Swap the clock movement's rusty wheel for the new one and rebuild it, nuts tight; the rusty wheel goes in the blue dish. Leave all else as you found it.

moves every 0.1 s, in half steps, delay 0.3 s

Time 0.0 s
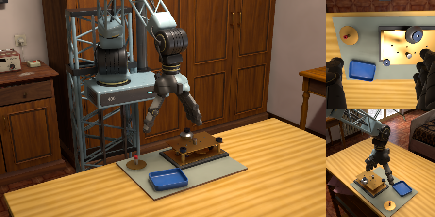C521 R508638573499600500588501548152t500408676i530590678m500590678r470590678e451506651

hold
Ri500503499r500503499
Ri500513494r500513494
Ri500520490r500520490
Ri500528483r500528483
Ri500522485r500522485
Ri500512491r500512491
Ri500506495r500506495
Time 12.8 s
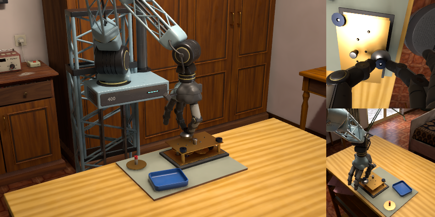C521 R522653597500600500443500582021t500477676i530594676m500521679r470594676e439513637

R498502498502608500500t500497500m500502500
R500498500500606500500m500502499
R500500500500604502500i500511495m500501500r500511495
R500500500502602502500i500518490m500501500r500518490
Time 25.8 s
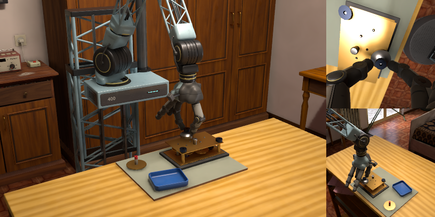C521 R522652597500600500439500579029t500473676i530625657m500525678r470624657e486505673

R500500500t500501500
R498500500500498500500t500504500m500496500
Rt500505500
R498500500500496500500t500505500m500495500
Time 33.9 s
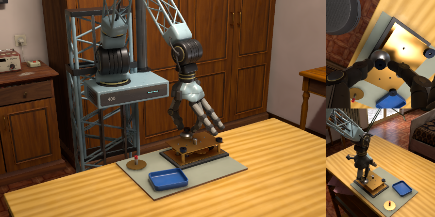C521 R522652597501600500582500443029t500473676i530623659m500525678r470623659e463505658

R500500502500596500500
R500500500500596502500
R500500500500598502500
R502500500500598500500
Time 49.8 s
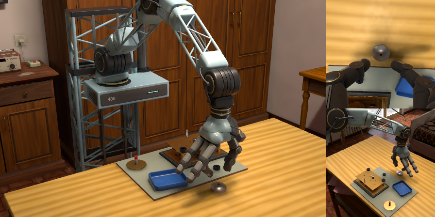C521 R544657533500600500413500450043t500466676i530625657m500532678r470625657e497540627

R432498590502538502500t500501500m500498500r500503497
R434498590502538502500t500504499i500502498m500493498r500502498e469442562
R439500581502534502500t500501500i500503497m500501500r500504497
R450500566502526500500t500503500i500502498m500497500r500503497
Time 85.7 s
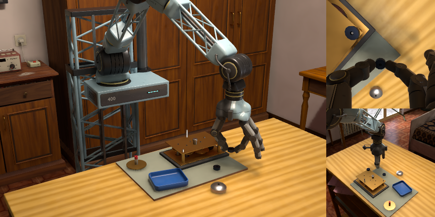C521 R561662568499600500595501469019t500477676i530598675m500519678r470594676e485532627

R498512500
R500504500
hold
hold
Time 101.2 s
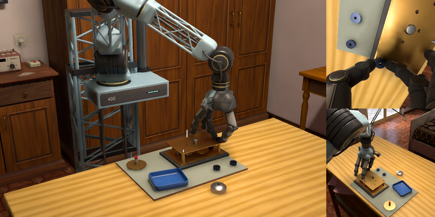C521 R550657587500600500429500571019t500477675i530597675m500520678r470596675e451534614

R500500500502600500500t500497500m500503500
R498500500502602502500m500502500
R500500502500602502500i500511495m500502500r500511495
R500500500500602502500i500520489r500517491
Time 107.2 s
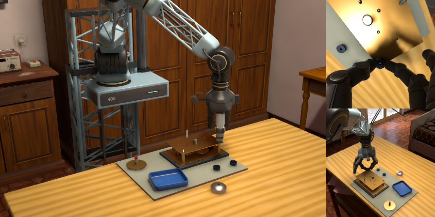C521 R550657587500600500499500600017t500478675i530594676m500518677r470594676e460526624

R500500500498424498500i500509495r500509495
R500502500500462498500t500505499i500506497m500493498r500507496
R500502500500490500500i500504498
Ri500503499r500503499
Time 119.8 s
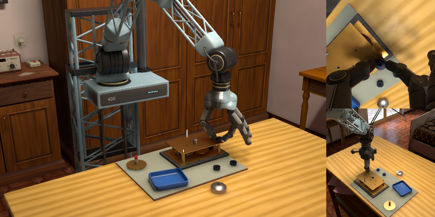C521 R551657587500600500600500498018t500478675i530601674m500520678r470601674e473519637

R500498500498394498500
R500498500500396498500
R500500500500396500500
R500500500500396500500
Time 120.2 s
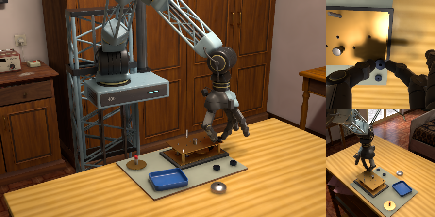C521 R551657587500600500581501558018t500478675i530600675m500519678r470600675e469521633

R500500502498396498500
R500498500500396498500
R500500500500398500500
R500500500500402500500e466532460
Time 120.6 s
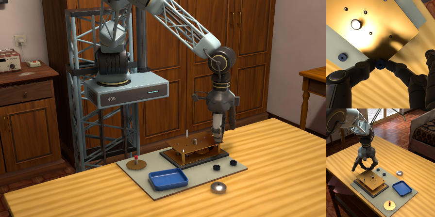C521 R551657587500600500522500598018t500478675i530600675m500519678r470600675e462525626

R500500500498432498500
R500500500500470498500
R500500502500494500500
R500500502
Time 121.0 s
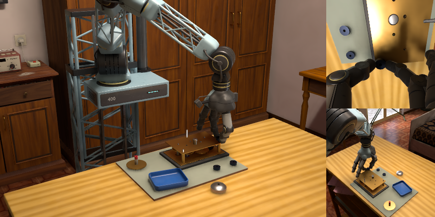C521 R551657587499600500454500589018t500478675i530600675m500519678r470600675e455530618

hold
R500494500
R500482500
R507468493500502500500
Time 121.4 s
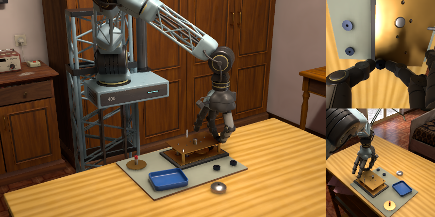C521 R550657587500600500449500586018t500478675i530600675m500519678r470600675e454532617

R526464478500506500500
R550468460500512500500
R571482443500518500500
R580494435500520500500
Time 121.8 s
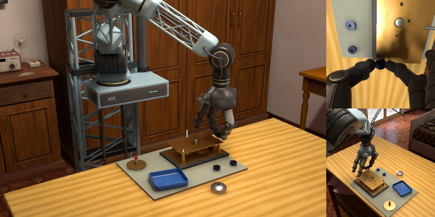C521 R551653586500600500449500586018t500478675i530600675m500519678r470600675e453530618

R585502432500520500500
R581514433500520500500
R576532438498518500500
R564558448498516500500
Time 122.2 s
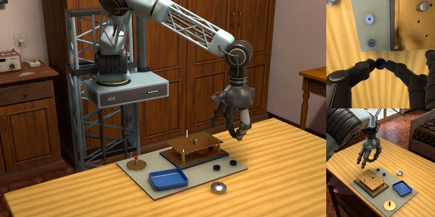C521 R565649575500600501460499592018t500478675i530600675m500519678r470600675e463536614

R545580463498512500500e549568474
R526588478e530558477
R510578490e515542482
R502556498e506524489
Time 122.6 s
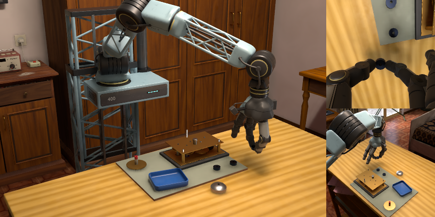C521 R580657564499600501471499596018t500478675i530600675m500519678r470600675e478550609

R498536502e501512494
R498522502e499506496
hold
R500502500
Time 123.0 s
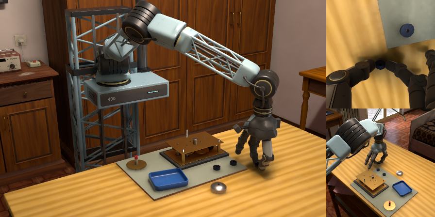C521 R582672562499600501473499596018t500478675i530600675m500519678r470600675e483560604

hold
hold
R500502500500502500500t500505499m500492498
R500502500500504500500t500501500m500499500
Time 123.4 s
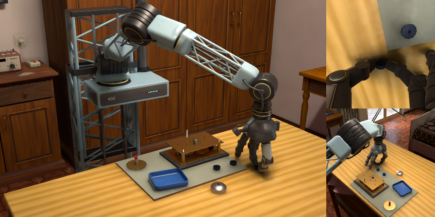C521 R582673562500600500473500596018t500478675i530600675m500519678r470600675e483561604

R500502500500504500500t500499500m500501500
hold
R500502500500504500500t500499500m500501500
R500498500t500498500
R500480500t500495500m500504500
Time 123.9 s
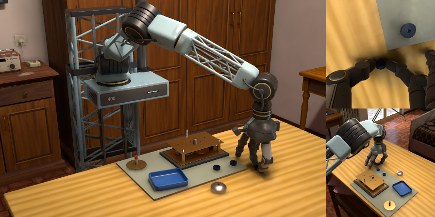C521 R582673562500600500475500597020t500477675i530600675m500521678r470600675e483560604

R498456500500502500500t500493500i500511493m500507499r500511493
R491422503500512500500t500495500i500514491m500505499r500515491
R483406505500528500500t500498500i500515490m500503500r500516490
R468414511500556500500i500514489r500513490
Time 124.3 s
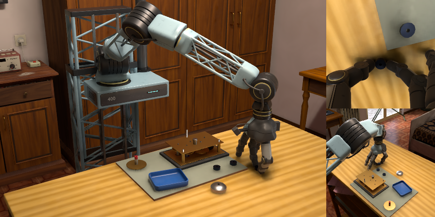C521 R582672562499600500476500597024t500475675i530600675m500522678r470600675e483560605

R455434516502578500500i500512491r500507494
R448458521502592502500r500509493
R445472523502596502500i500505496r500509492e476438543
R447486523502598502500r500505496
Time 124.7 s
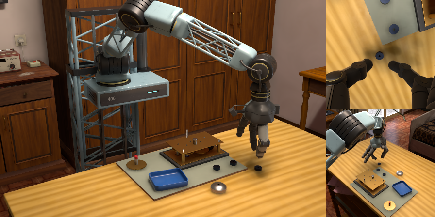C521 R579656563500600499496501600033t500471676i530616664m500527678r470616664e480549610

R443494523502600502500r500503498
R443498523502600502500
R443498525502600502500
R444498521502602502500
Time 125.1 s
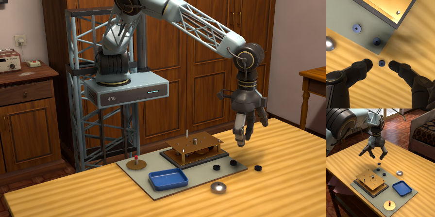C521 R567649568500600499565501576033t500471676i530624657m500527678r470624658e474533621

R442500520500602502500
R441500522500604502500
R441500524502604502500
R439498522502606502500e491466543
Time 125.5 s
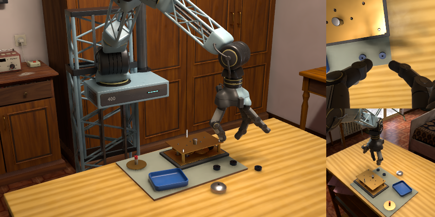C521 R557649572499600500597501525033t500471676i530625657m500527678r470623658e473525629

R439500522502606502500
R437500524502608500500
R439504524502608500500
R443508523502602502500
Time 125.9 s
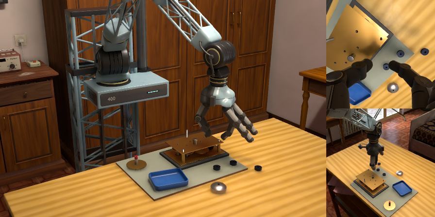C521 R543649577498600500584502445033t500471676i530625657m500527678r470623658e472516641

R450512518502588502500
R469508513502554500500
hold
hold
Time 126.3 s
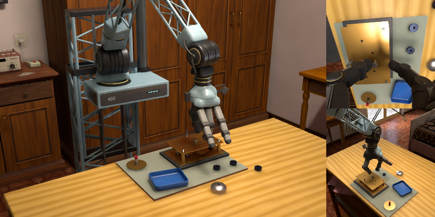C521 R533650581500600502534502406033t500471676i530625657m500527678r470623658e471512648

R500502500500498502500
hold
R500500500
R500504500500502500500t500503500m500497500
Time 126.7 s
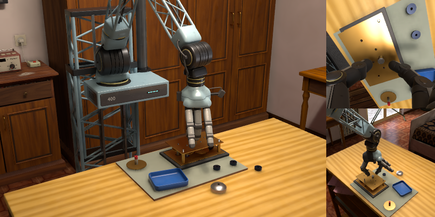C521 R529651582500600502510502401033t500471676i530625657m500527678r470623658e471510650

R500516500500508500500t500501500
R500524500500510500500t500504499i500498502m500493498r500499501
R500524500t500502500i500500499m500498500r500501499
R498520500t500501500i500500499m500498500
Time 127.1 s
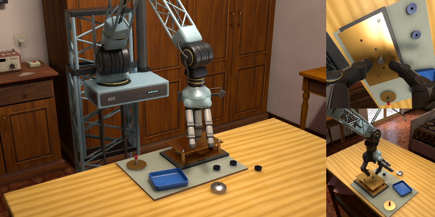C521 R529651582500600502510502401033t500471676i530625657m500527678r470623658e471510650

R498520500t500504499i500498502m500494499r500499501
R500516500t500501501i500503497m500500501r500502498
Rt500502500i500504497m500497499r500501498
Rt500499501i500505496m500504501r500503497
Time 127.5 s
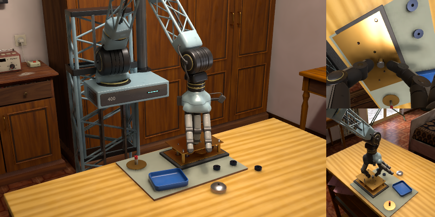C521 R529656582500600502506502400026t500474675i530622660m500523677r470623659e473512648

Rm500505501r500504496
Rm500504501r500505496
Rt500501500i500501499m500501501
Rt500504500m500497501r500503497
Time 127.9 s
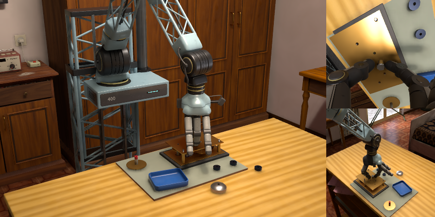C521 R529658582500600502506502400021t500475675i530623658m500520677r470620661e474513647

R500502500500498500500
R500502500500496500500t500504500m500496500
Rt500504500m500496500
R500502500500496500500t500504500m500496500
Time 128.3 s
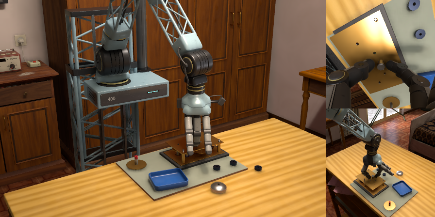C521 R529657582500600502506502400022t500476676i530623658m500521677r470624657e474512647

Rt500499500m500496500
R500502500502496500500t500509497i500499500m500487495r500497503
R500502500502496500500t500519491i500496503m500472486r500493506
R500502500500496500500t500528486i500493506m500462477r500493506
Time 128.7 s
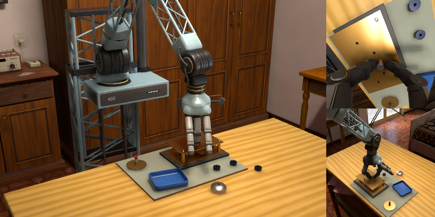C521 R529657582500600502508502400014t500480676i530623658m500517678r470625657e473512647

R500502500500496500500t500526487i500494505m500463478r500492506
Rt500526487i500495504m500462478r500492506
Ri500495503r500492506
Rt500526488i500496503r500492505
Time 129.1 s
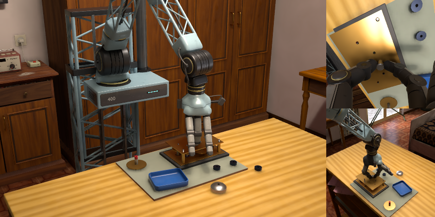C521 R529658582499600502511502401011t500481675i530616665m500515677r470619661e473513647

Ri500497502r500492505
Ri500495503r500492505
R500498500i500498501r500492505
R500496500502500500500i500498501r500492504
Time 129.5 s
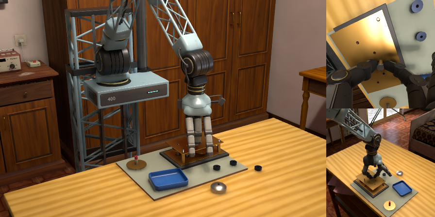C521 R529658582499600503512503401010t500482675i530610669m500515677r470610668e473513646

R498492500504500499500i500497502r500495502
R498488500
R498484500502500500500i500497502r500496501
R502482500502500500500
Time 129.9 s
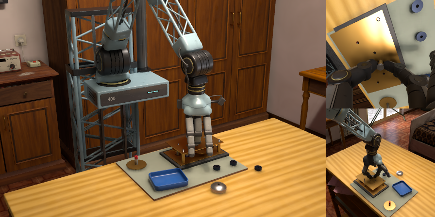C521 R529658582499600503512503401010t500482675i530606671m500515677r470601674e473513646

R502484500i500501499
R500490500502500500500
R500496500i500500499
Ri500498501
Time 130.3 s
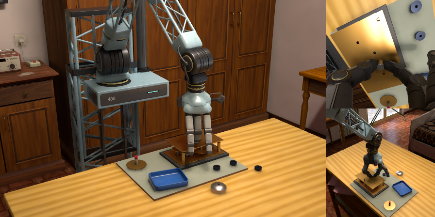C521 R529655582499600505511505401010t500482675i530603673m500515677r470595676e472512647

Ri500496502
R498496500i500495503
R500488500
R500480500498502500500
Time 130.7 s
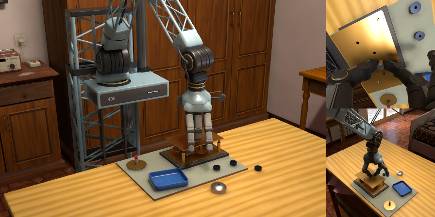C521 R529654582499600506511506401010t500482675i530603673m500515677r470594676e472512647

R500470500496502499500
R504466503
R525474519
R548488537
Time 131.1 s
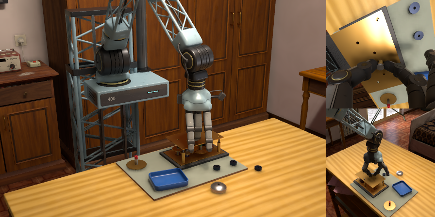C521 R529652582499600505511505401010t500482675i530598675m500515677r470594676e472512648

R566500552
R572500555
R573500557
R575498558
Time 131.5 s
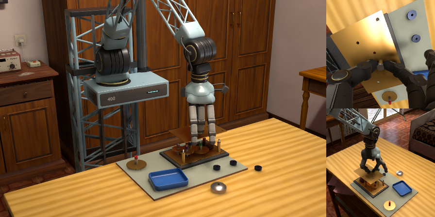C521 R533648586500600504510504401010t500482675i530598676m500515677r470594676e472510652

R575498558
R573498557
R573500557e531510507
R573498557e531510507
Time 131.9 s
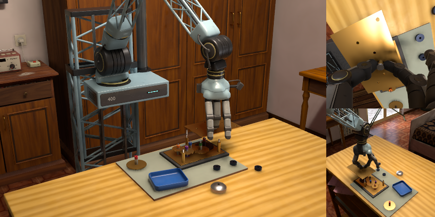C521 R548648597499600504510504401010t500482675i530598676m500515677r470594676e479510655

R574500555e535512508
R570508555e539514507
R561532547
R544558536
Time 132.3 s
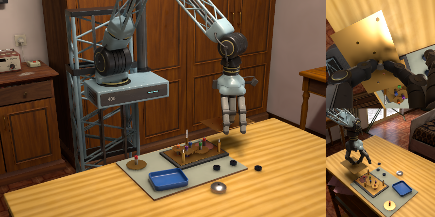C521 R563648608499600503510503401010t500482675i530598676m500515677r470594676e485512658

R523580520
R509586508
R500574502
R498558500
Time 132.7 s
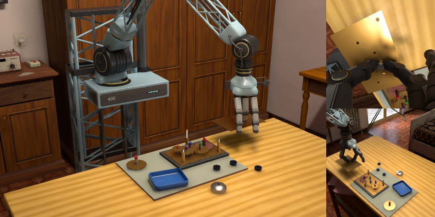C521 R575654618499600503510504401010t500482675i530598676m500515677r470594676e494516658

R498540500
R498528500
R500512500
hold
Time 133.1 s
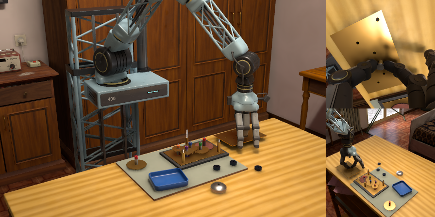C521 R576669619499600504511504401010t500482675i530598676m500515677r470594676e501522653

hold
R498504500502502502500t500520491m500471485
R498504500502504502500t500507497m500489496
R498504500500504500500t500499500m500500501
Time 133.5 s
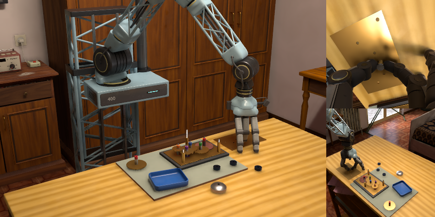C521 R576672619500600503511503401010t500482675i530598676m500515677r470594676e502523652

R500504500500504500500m500501500
R500504502500504500500
Rt500500499m500501500
R498504500500504500500t500497500i500503498m500504501r500504498
